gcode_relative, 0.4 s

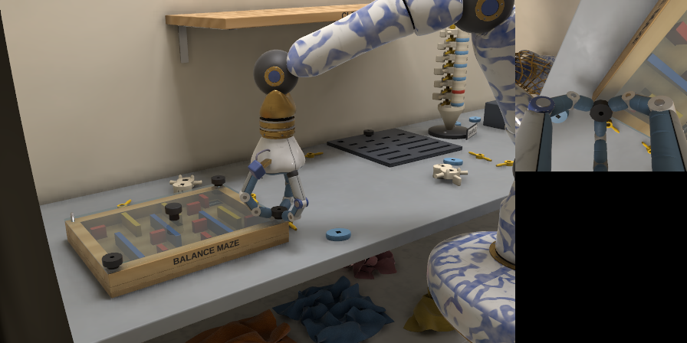R 288 416 49, 0 0 -100, 100 8 0, 24, tips 0 -20 132, 18 9 131, -18 9 131. Base. Camera -462 912 433, 81 -49 -32, -53 -85 -3

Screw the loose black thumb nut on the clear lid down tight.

G91 G1 X-0.6 Y-0.4 Z-0.3 A-0.1 B0.2 C-51.7 S9.2
